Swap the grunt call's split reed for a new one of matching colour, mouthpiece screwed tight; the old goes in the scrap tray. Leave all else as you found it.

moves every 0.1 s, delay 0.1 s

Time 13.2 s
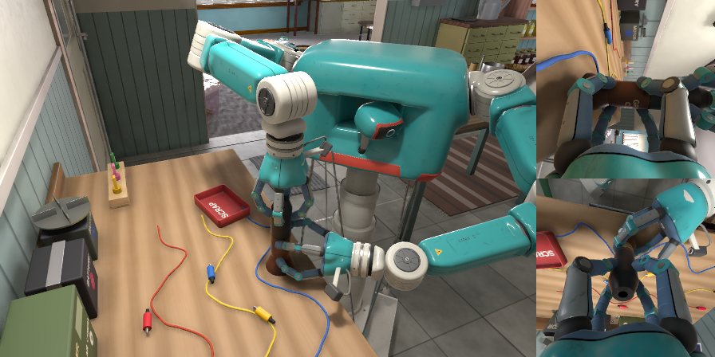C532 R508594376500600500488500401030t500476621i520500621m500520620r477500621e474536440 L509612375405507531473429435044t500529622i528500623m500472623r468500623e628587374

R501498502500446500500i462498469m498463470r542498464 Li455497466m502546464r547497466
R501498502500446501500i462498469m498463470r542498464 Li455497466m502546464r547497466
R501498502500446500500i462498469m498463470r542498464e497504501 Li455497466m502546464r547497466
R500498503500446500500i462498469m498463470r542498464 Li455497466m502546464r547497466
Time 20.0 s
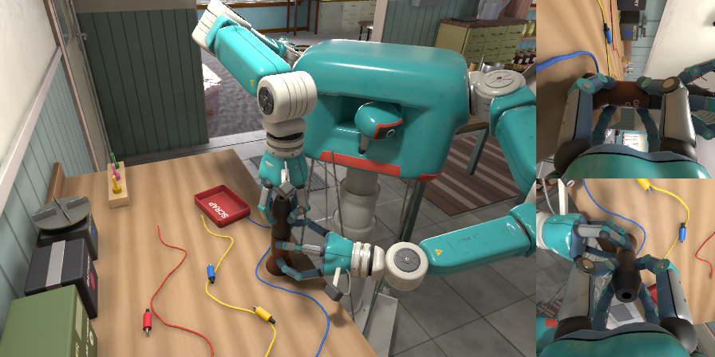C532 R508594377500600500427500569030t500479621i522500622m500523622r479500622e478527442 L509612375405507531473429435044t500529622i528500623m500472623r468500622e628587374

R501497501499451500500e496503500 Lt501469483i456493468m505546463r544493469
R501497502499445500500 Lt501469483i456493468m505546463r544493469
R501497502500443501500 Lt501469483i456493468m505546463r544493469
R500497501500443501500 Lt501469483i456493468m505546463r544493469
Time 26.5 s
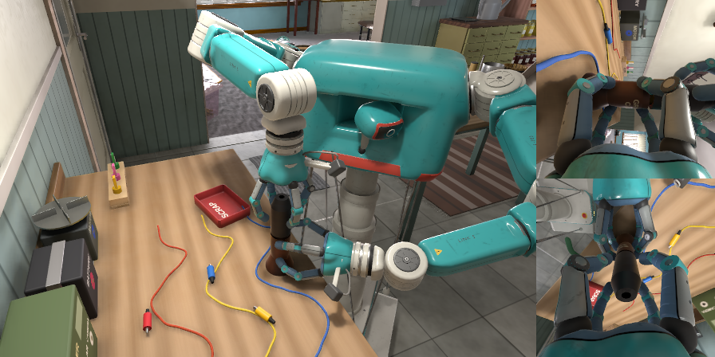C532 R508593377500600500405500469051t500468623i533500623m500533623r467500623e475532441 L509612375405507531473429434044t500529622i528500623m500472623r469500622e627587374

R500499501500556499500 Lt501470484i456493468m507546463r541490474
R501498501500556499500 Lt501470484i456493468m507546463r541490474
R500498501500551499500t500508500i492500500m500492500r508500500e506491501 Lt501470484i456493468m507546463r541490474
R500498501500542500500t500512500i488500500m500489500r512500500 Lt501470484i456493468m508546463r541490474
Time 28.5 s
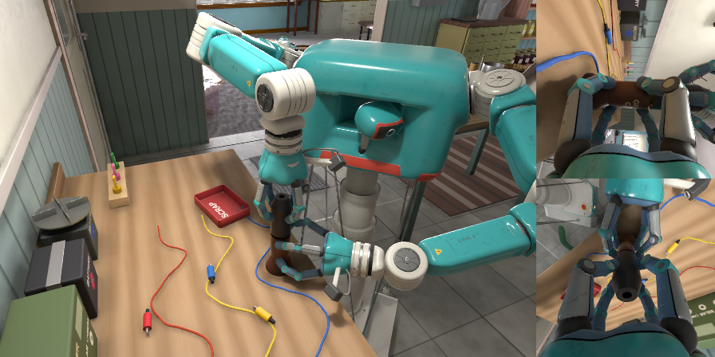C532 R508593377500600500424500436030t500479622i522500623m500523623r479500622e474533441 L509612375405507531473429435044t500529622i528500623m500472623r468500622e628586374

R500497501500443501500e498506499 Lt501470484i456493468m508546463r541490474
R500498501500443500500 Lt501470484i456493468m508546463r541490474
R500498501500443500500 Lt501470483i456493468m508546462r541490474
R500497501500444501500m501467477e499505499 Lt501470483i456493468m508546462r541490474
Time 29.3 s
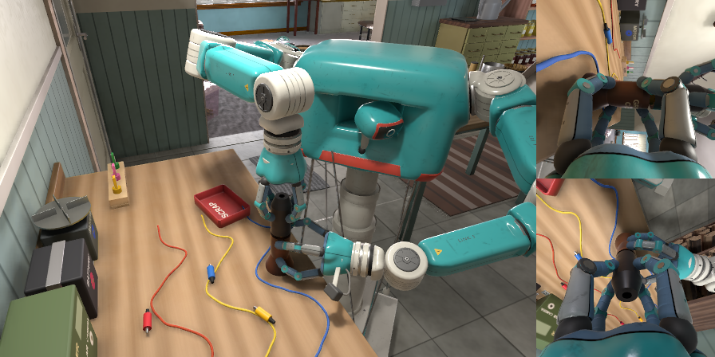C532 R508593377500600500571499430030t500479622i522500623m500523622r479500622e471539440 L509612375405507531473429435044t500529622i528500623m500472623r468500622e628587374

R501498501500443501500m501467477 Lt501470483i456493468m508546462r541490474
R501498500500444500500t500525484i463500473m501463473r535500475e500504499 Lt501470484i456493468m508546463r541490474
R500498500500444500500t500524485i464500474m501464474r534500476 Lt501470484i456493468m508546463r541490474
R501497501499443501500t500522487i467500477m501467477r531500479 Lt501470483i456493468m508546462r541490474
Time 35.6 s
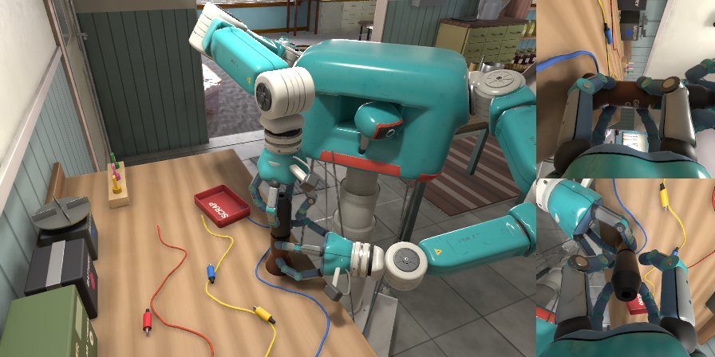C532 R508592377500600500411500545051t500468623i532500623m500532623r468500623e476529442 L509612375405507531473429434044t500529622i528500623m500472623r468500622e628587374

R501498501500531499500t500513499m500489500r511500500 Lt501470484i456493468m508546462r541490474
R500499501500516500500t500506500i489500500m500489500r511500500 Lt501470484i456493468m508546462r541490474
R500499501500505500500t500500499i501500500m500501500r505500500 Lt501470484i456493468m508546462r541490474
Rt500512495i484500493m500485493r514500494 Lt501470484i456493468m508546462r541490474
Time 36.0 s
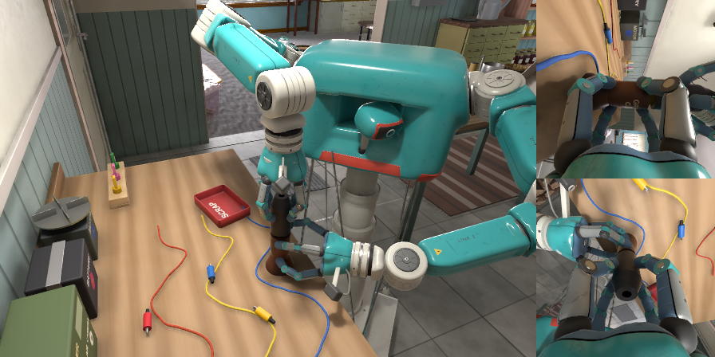C532 R508592377500600500434500575033t500478624i524500624m500524624r477500624e477527442 L509612375405507531473429435044t500529622i528500623m500472623r468500622e628587374

Rt500525485i466500478m500467479r531500479 Lt501470484i456493468m508546462r541490474
R500499501500496500500t500527484i463500475m500464476r534500476 Lt501470484i456493468m508546462r541490474
R500498501500487500500 Lt501470484i456493468m508546462r541490474
R500498501500475500500 Lt501470484i456493468m508546462r541490474
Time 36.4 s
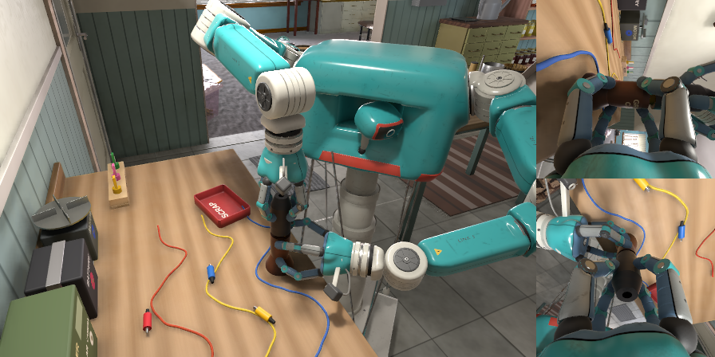C532 R508592377500600500430500572030t500480622i523500623m500523622r479500622e477527442 L509612375405507531473429435044t500529622i528500623m500472623r468500622e627587374

R500498501500459501500e497504500 Lt501470484i456493468m508546462r541490474
R500497501499448501500 Lt501470484i456493468m508546462r541490474
R500498501499444501500 Lt501470484i456493468m508546462r541490474
R499498502500444501500 Lt501470484i456493468m508546462r541490474
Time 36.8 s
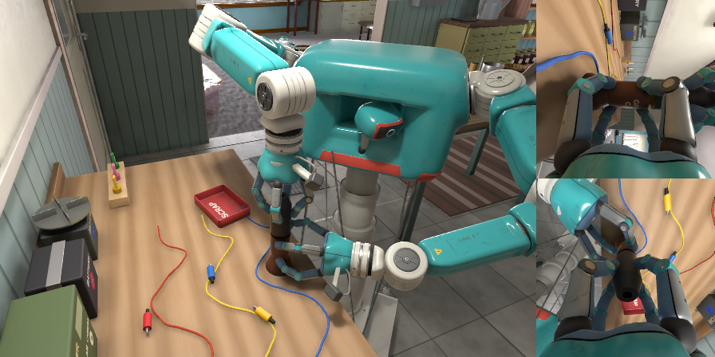C532 R508592377500600500401500517030t500480622i523500623m500523622r479500622e476529442 L509612375405507531473429434044t500529622i528500623m500472623r468500622e627586374

R499498502500444501500e497507498 Lt501470484i456493468m508546462r541490474
R500498501500444501500 Lt501470484i456493468m508546462r541490474
R500497501500443501500 Lt501470484i456493468m508546462r541490474
R499498500500443500500e497507499 Lt501470484i456493468m508546462r541490474
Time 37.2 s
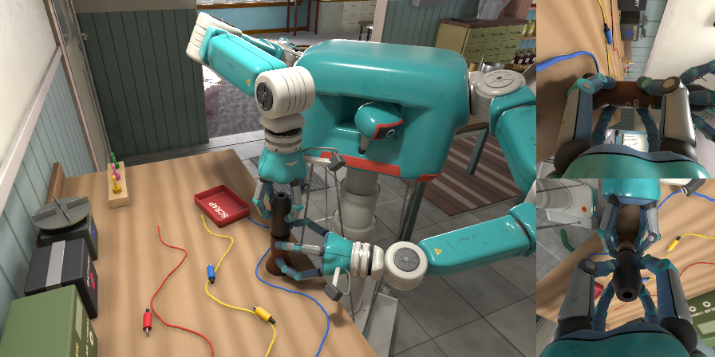C532 R508592377500600500421500439030t500480622i523500623m500523622r479500622e474533442 L509612375405507531473429435044t500529622i528500623m500472623r468500622e627587374

R499498500500443500500 Lt501470484i456493468m508546462r541490474
R500497500499443501500t500526484i463500474m501463475r534500475 Lt501470484i456493468m508546462r541490474
R500498500499444501500t500529480i459500468m501460470r538500470 Lt501470484i456493468m508546462r541490474
R500498500499444501500t500532477i457500463m501457465r541500465e499504499 Lt501470484i456493468m508546462r541490474
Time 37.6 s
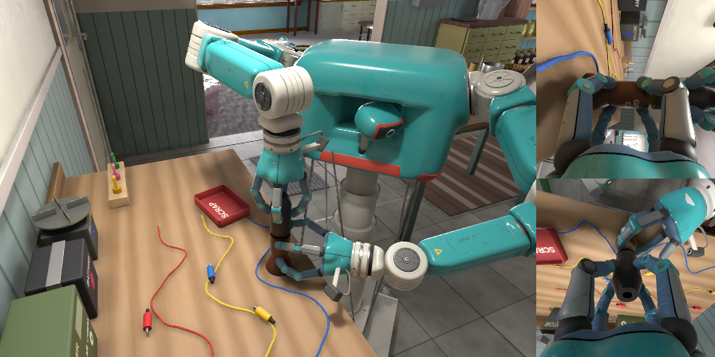C532 R507592377501600500492500400030t500480622i523500623m500523622r479500622e472536441 L509612375405507531473429434044t500529622i528500623m500472623r468500622e628587374

R500497501500443501500t500533476i456500461m501456463r542500463 Lt501470484i456493468m508546462r541490474
R500497501500443501500t500530480i459500468m501460469r538500469 Lt501470484i456493468m508546462r541490474
R501497500499443501500t500527483i461500472m501462473r536500473 Lt501470484i456493468m508546462r541490474
R501497500499443501500t500530479i458500467m501459468r539500468e500503499 Lt501470484i456493468m508546462r541490474
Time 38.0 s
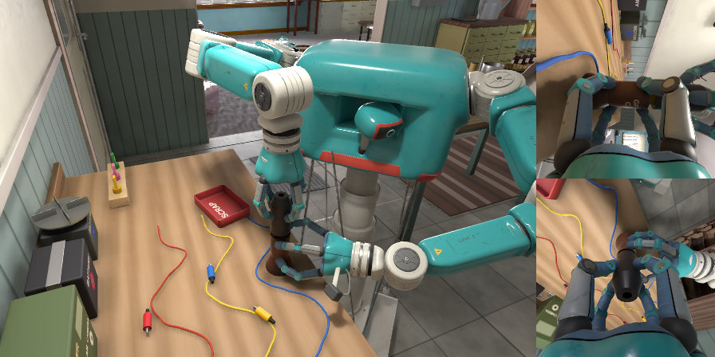C532 R507592377501600500568500427029t500480622i522500623m500523622r479500622e472539440 L509612375405507531473429434044t500529622i528500623m500472623r468500622e628587374

R501497500500444501500t500533476i456500462m501456463r542500463 Lt501470484i456493468m508546462r541490474
R501497500500444501500t500530479i458500467m501459468r539500468 Lt501470484i456493468m508546462r541490474
R501497500499443500500t500533476i456500462m501456463r542500463e499504499 Lt501470484i456493468m508546462r541490474
R501497501499443500500m501456463 Lt501470484i456493468m508546462r541490474
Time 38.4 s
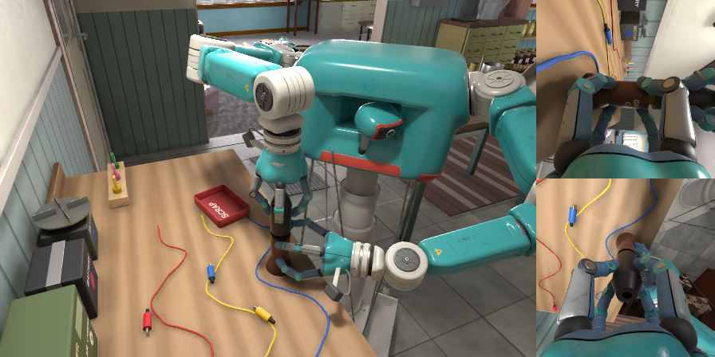C532 R507592376500600500600500501029t500480622i522500622m500523622r479500622e472541440 L509612375405507531473429434044t500529622i528500623m500472623r468500622e628587374

R501497501500443501500m501456463 Lt501470484i456493468m508546462r541490474
R501497501500443501500m501456463 Lt501470484i456493468m508546462r541490474
R501498501500444501500e500502500 Lt501470484i456493468m508546462r541490474
R501498502499444501500 Lt501470484i456493468m508546462r541490474
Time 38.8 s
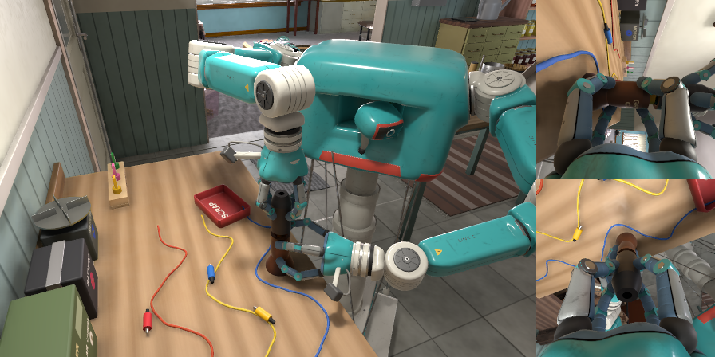C532 R508592376500600500566500575029t500480622i522500622m500523622r479500622e471543439 L509612375405507531473429434044t500529622i528500623m500472623r468500622e628587374

R501497502499443500500 Lt501470484i456493468m508546462r541490474
R501498501500447500500 Lt501470484i456493468m508546462r541490474
R501498501500458501500e501501499 Lt501470484i456493468m508546462r541490474
R501497501500472501500 Lt501470484i456493468m508546462r541490474
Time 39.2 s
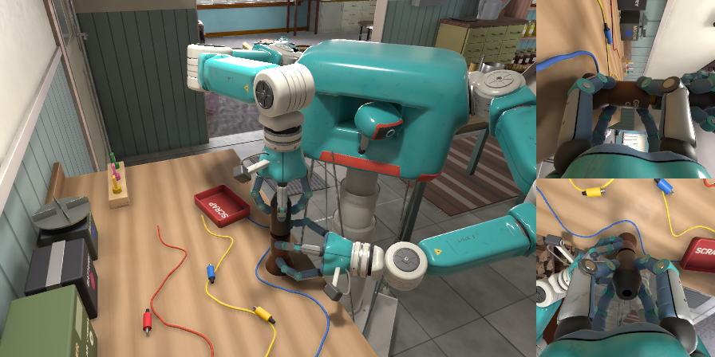C532 R508591376501600500494500600029t500480622i522500622m500523622r479500622e471545439 L509612375405507531473429434044t500529622i528500623m500472623r468500622e628587374

R500498501500486500500t500529480i459500468m501459469r539500469 Lt501470484i456493468m508546462r541490474
R500499501t500524486i465500477m502465478r533500478 Lt501470484i456493468m508546462r541490474
Rm502465477r533500477 Lt501470484i456493468m508546462r541490474
Rm502465477 Lt501470484i456493468m508546462r541490474
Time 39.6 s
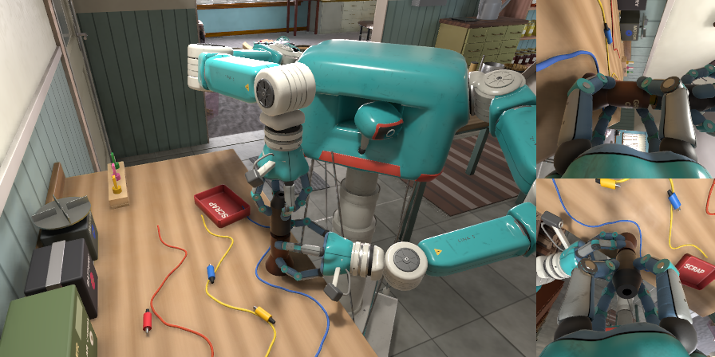C532 R508591376501600500475500597030t500480622i522500623m500523622r479500622e471545439 L509612375405507531473429434044t500529622i528500623m500472623r468500622e628587374

R500496501m502465477 Lt501470484i456493468m508546462r541490474
R500488501m502465477 Lt501470484i456492468m508546462r541490474
R501478501m502465477 Lt501470484i456492468m508546462r541490474
R501469501m502465477 Lt501470484i456492468m508546462r541490475
R500466503500501500500t500527483i461500472m502462473r537500473 Lt501470484i456492468m508546462r541490475
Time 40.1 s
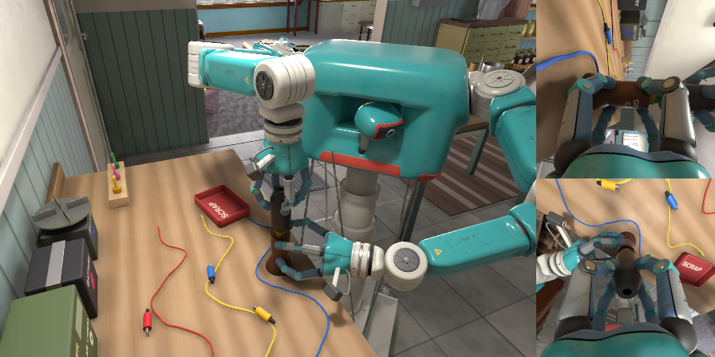C532 R508587376501600500476500597030t500480622i522500623m500523622r479500622e472543439 L509612375405507531473429434044t500529622i528500623m500472623r468500622e628587374

R497471507500502500500t500530480i458500467m502459468r540500468 Lt501470484i456492468m508546462r541490474
R493484512500504500500t500533476i456500461m501456462r542500462e490489510 Lt501470484i456492468m508546462r541490474
R488501519500506500500i456500462m501456462 Lt501470484i456492468m508546462r541490474
R483517525500508500500m501456462 Lt501470484i456492468m508546462r541490475
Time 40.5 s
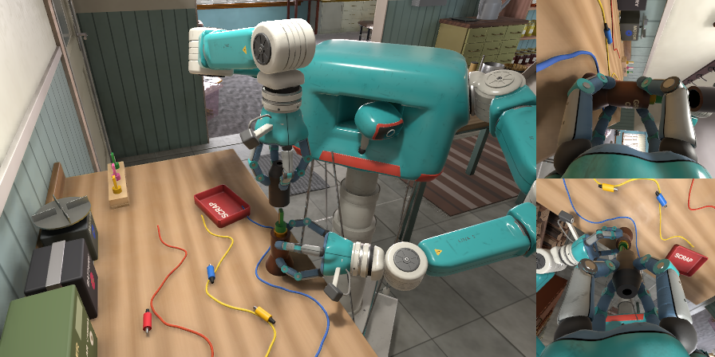C532 R506576379501600500479500598029t500480622i522500622m500523622r479500622e471537441 L509612375405507531473429434044t500529622i528500623m500472623r468500622e628587374

R480528529500510500500m501456463 Lt501470484i456492468m508546462r541490475
R479532531500510500500m501456463 Lt501470484i456492468m508546462r541490475
R480534530500510501500m502456463 Lt501470484i456492468m508546462r541490474
R482536527500509501500m502456463 Lt501470484i456492468m508546462r541490474
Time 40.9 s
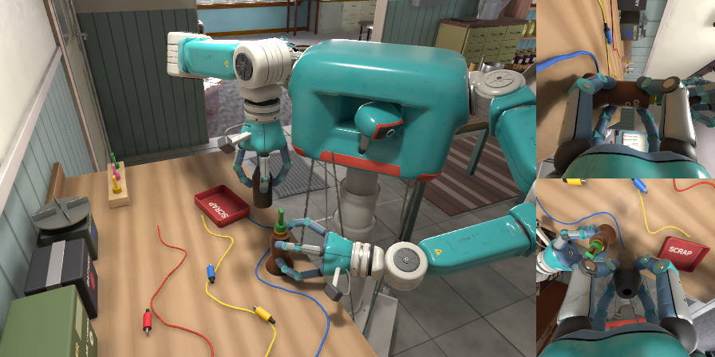C532 R498587390500600500492500600029t500480622i522500622m500523622r479500622e457542450 L509612375405507531473429434044t500529622i528500623m500472623r468500622e628587374

R486537522500507500500m502456463e480515518 Lt501470484i456492468m508546462r541490474
R490537515501505500500m502456463 Lt501470484i456492468m508546462r541490475
R495537508m502456463 Lt501470484i456492468m508546462r541490475
R499533503500501500500m502456463 Lt501470484i456492468m508546462r541490475
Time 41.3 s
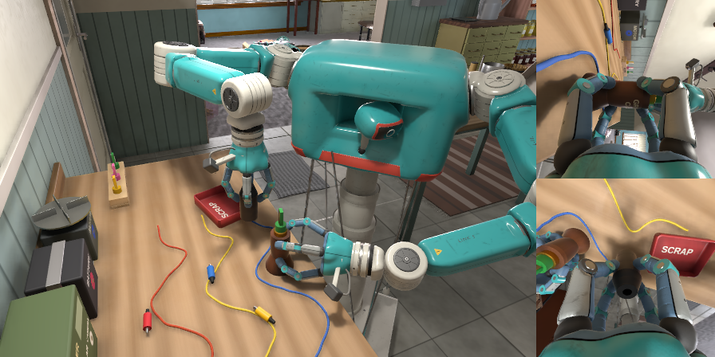C532 R492603400500600500503500600029t500480622i522500622m500523622r479500622e448549458 L509612375405507531473429435044t500529622i528500623m500472623r468500622e628587374

R500523501m502456463 Lt501470484i456492468m508546462r541490475
R500513500m502456463 Lt501470484i456492468m508546462r541490475
R501508500t500532477m502456463 Lt501470484i456492468m508546462r541490474
R501505501m502456463 Lt501470484i456492468m508546462r541490474
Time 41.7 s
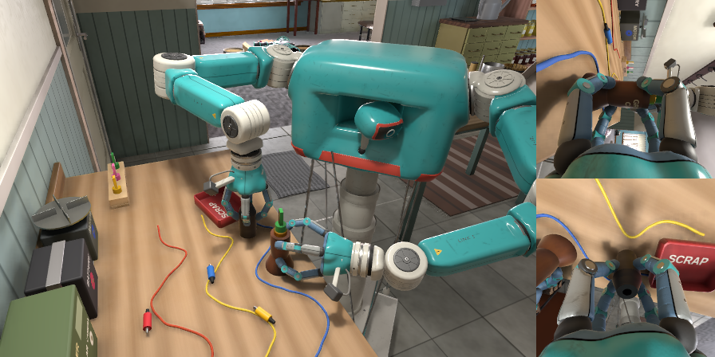C532 R491614400500600500504500600029t500480622i522500622m500523622r479500622e447555458 L509612375405507531473429434044t500529622i528500623m500472623r468500622e628587374

R500505502m502456463 Lt501470484i456492468m508546462r541490475
Rm502456463 Lt501470484i456492468m508546462r541490475
Rm502456463 Lt501470484i456492468m508546462r541490475
Rm502456463 Lt501470484i456492468m508546462r541490475
Rt500521488i469500481m502469482r530500481 Lt501470484i456492468m508546462r541490475
Rt500504498i494500498m500494498r506500498 Lt501470484i456492468m508546462r541490475
R499504502t500499500i501500500m500501500r499500500 Lt501470484i456492468m508546462r541490475
Rt500498500i502500500m500502500r498500500 Lt501470484i456492468m508546462r541490475
R499500502t500497500i503500500m500503500r497500500 Lt501470484i456492468m508546462r541490475
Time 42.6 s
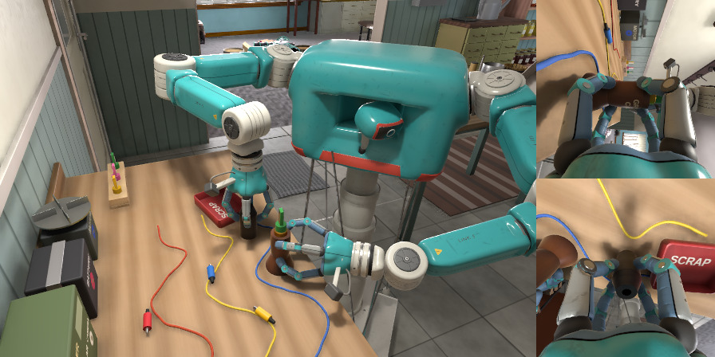C532 R492614400500600499504501600032t500479622i524500623m500524622r478500622e447555458 L509612375405507531473429435044t500529622i528500623m500472623r468500622e628587374

R500491502t500493500i505500500m500505500r494500500 Lt501470484i456492468m508546462r541490475
R500478501t500487500i511500500m500511500r488500500 Lt501470484i456492468m508546462r541490475
R501467501t500490501i509500501m500508501r490500501 Lt501470484i456492468m508546462r541490475
R503460498500502500500t500503501i496500501m500497501r503500501e505477499 Lt501470484i456492468m508546462r541490475
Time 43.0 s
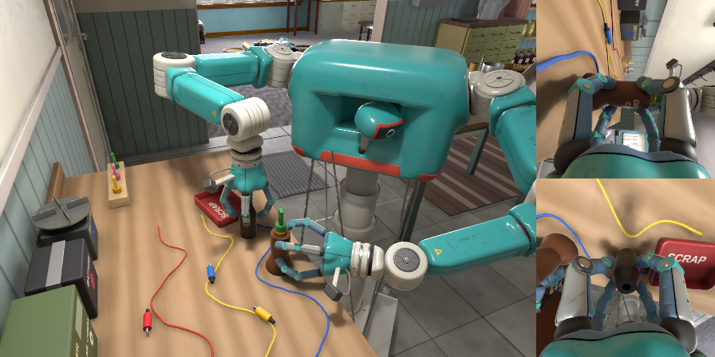C532 R491611400500600500504500600045t500471623i529500623m500530622r472500622e447554458 L509612375405507531473429434044t500529622i528500623m500472623r468500622e628587374

R508459491500506500500t500504500i496500500m500496500r504500500 Lt501470484i456492468m508546462r541490475
R513460482500510500500t500505500i494500500m500495500r505500500 Lt501470484i456492468m508546462r541490475
R521465471500516500500t500504500i495500500m500495500r504500500 Lt501470484i456492468m508546462r541490475
R525469465500520499500t500504500i496500500 Lt501470484i456492468m508546462r541490475
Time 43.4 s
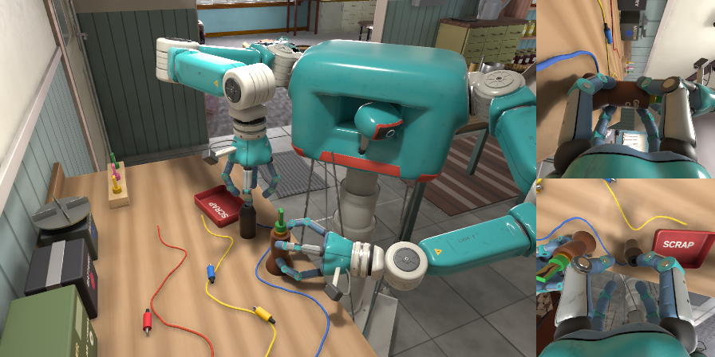C532 R494594396500600500512500599045t500471623i529500623m500529623r472500623e452545455 L509612375405507531473429435044t500529622i528500623m500472623r468500622e628587374

R527474464500520500500t500508498i489500496m500489497r511500497 Lt501470484i456492468m508546462r541490475
R523483468500518500500t500501500i499500500m500498500r502500500 Lt501470484i456492468m508546462r541490475
R518499476499514500500 Lt501470484i456492468m508546462r541490475
R511513485499509500500 Lt501470484i456492468m508546462r541490475
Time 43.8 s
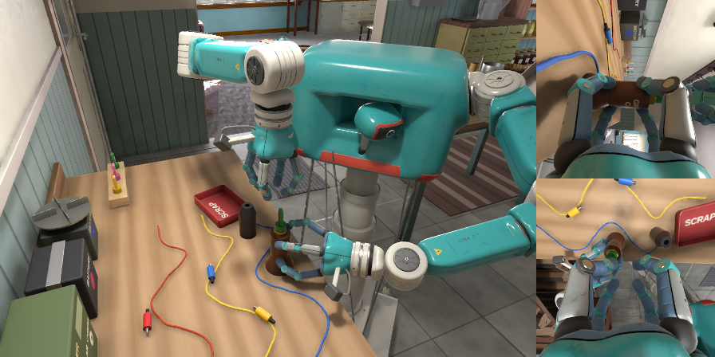C532 R505584381500600501539499592031t500478622i521500622m500522622r479500622e468540443 L509612375405507531473429434044t500529622i528500623m500472623r468500622e628587374

R504523493e504510495 Lt501470484i456492468m508546462r541490475
R501527498500501500500i501500500e498510499 Lt501470484i456492468m508546462r541490475
R500526501e496512499 Lt501470484i456492468m508546462r541490475
R501521501 Lt501470484i456492468m508546462r541490475
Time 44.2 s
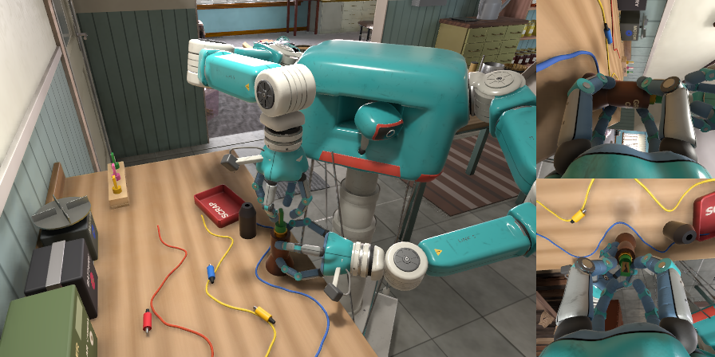C532 R508593377500600500547500588036t500475623i525500623m500524623r476500623e471544439 L509612375405507531473429434044t500529622i528500623m500472623r468500622e628587374

R501514501 Lt501470484i456492468m508546462r541490475
R500508501t500507500i493500500m500493500r507500500 Lt501470484i456492468m508546462r541490475
R500503501t500512500i488500500m500488500r512500500 Lt501470484i456492468m508546462r541490475
Rt500513500i488500500m500488500r512500500 Lt501470484i456492468m508546462r541490475
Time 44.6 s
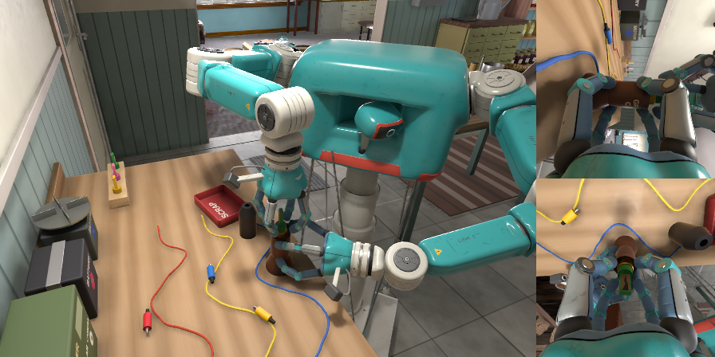C532 R508600377500600500547500588034t500476623i524500623m500524623r477500623e470547439 L509612375405507531473429435044t500529622i528500623m500472623r468500622e628587374

Rt500507497i489500496m500490496r510500496 Lt501470484i456492468m508546462r541490475
Rt500518489i475500483m500475483r526500483 Lt501470484i456492468m508546462r541490475
Rt500524482i467500473m500467473r534500472 Lt501470484i456492468m508546462r541490475
Ri469500475m500468475r533500474 Lt501470484i456492468m508546462r541490475
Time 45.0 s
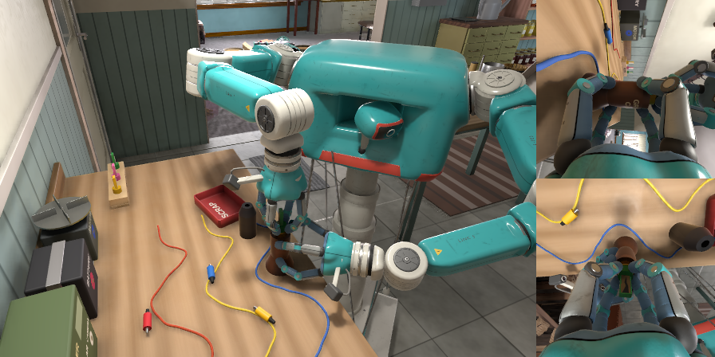C532 R508601377500600500547500588015t500486623i514500623m500514622r485500623e470548439 L509612375405507531473429435044t500529622i528500623m500472623r468500622e628587374

Ri469500476 Lt501470484i456492468m508546462r541490475
Lt501470484i456492468m508546462r541490475
Lt501470484i456492468m508546462r541490475
Lt501470484i456492468m508546462r541490475
Lt501470484i456492468m508546462r541490475
Lt501470484i456492468m508546462r541490475
R501496501 Lt501470484i456492468m508546462r541490475
R501495501 Lt501470484i456492468m508546462r541490475
Lt501470484i456492468m508546462r541490475
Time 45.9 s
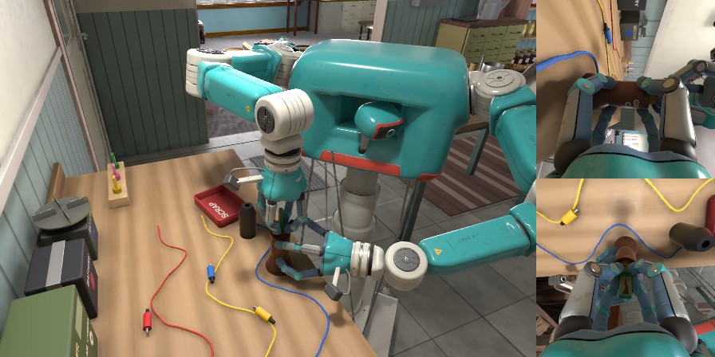C532 R508601377500600500547500588014t500487622i513500622m500514622r486500622e470548439 L509611375405507531473429435044t500529622i528500623m500472623r468500622e628586374

Rt500524482i468500474m500467473r534500471 Lt501470484i456492468m508546462r541490475
Rt500527479i465500469m500464468r537500466 Lt501470484i456492468m508546462r541490475
Rt500530474i461500461m500460460r541500458 Lt501470484i456492468m508546462r541490475
R500494501 Lt501470484i456492468m508546462r541490475
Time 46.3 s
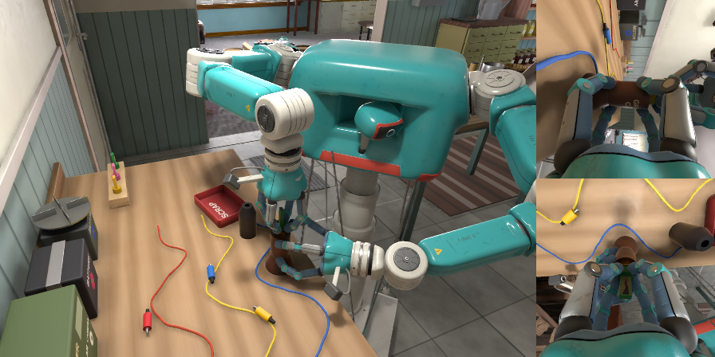C532 R508600377500600500547500588013t500487622i513500622m500514622r486500622e470548439 L509611375405507531473429435044t500529622i528500623m500472623r468500622e628586374

R500491501t500530475 Lt501470484i456492468m508546462r541490475
R501488501i461500462r540500459 Lt501470484i456492468m508546462r541490475
R501487501 Lt501470484i456492468m508546462r541490475
R501484501 Lt501470484i456492468m508546462r541490475
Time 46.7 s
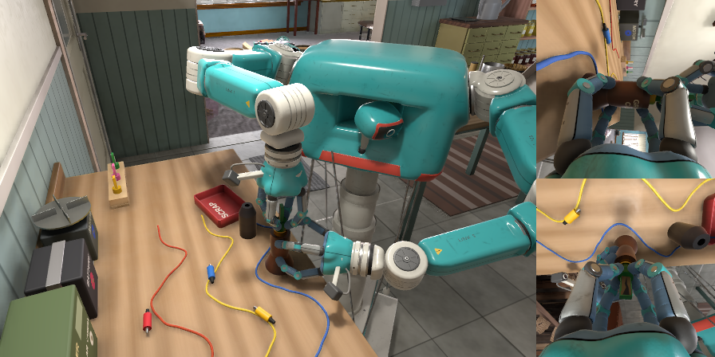C532 R508598377500600500547500588013t500487622i513500622m500514622r486500622e470547439 L509611375405507531473429435044t500529622i528500623m500472623r468500622e628586374

R500485501 Lt501470484i456492468m508546462r541490475
R500488501 Lt501470484i456492468m508546462r541490475
R500491501 Lt501470484i456492468m508546462r541490475
R500493501 Lt501470484i456492468m508546462r541490475
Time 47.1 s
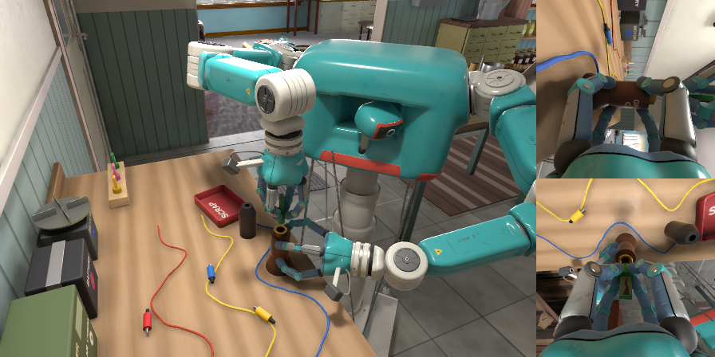C532 R508593377500600500547500588013t500487622i513500622m500514622r486500622e471544439 L509612375405507531473429435044t500529622i528500623m500472623r468500622e628587374

R500497501t500529477i462500464m499461463r540500461 Lt501470484i456492468m508546462r541490475
R500499501t500524482i467500473m499466472r535500470 Lt501470484i456492468m508546462r541490475
Rt500522485i470500477m499469476r532500474 Lt501470484i456492468m508546462r541490475
Rm499469476 Lt501470484i456492468m508546462r541490475
Rm499469476 Lt501470484i456492468m508546462r541490475
R501500501 Lt501470484i456492468m508546462r541490475
R500501501 Lt501470484i456492468m508546462r541490475
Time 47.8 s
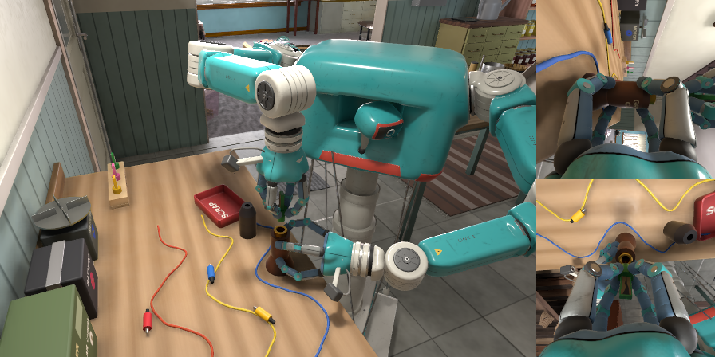C532 R508592377500600500547500588014t500487622i513500622m500514622r486500622e471544439 L509612375405507531473429435044t500529622i528500623m500472623r468500622e628587374

R500500501 Lt501470484i456492468m508546462r541490475
Lt501470484i456492468m508546462r541490475
Lt501470484i456492468m508546462r541490475
Lt501470484i456492468m508546462r541490475
R500495501m499469476 Lt501470484i456492468m508546462r541490475
R500488502499500500500m499469476 Lt501470484i456492468m508546462r541490475
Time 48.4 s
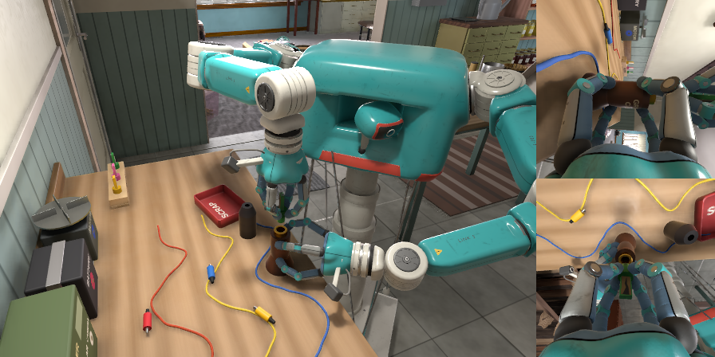C532 R508592377500600500547500588014t500487622i513500622m500514622r486500622e471544439 L509612375405507531473429435044t500529622i528500623m500472623r468500622e628587374

R498482506498499499500m499469476 Lt501470484i456492468m508546462r541490475
R492481513497498498500m499469476 Lt501470484i456492468m508546462r541490475
R484487522494496497500m499469476 Lt501470484i456492468m508546462r541490475
R478500531491493496500m499469476e455502535 Lt501470484i456492468m508546462r541490475
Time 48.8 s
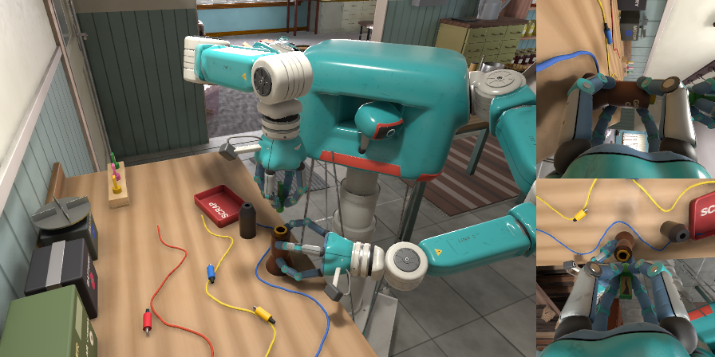C532 R506587379501600498545501589014t500487622i513500622m500514622r486500622e468541442 L509612375405507531473429434044t500529622i528500623m500472623r468500622e627587374

R473511538490492495500m499469476e449506546 Lt501470484i456492468m508546462r541490475
R472515542489492495500m499469476 Lt501470484i456492468m508546462r541490475
R472516542489491494500m499468475r533499473 Lt501470484i456492468m508546462r541490475
R472517542489490494500i470499478m499469476r533499474 Lt501470484i456492468m508546462r541490475
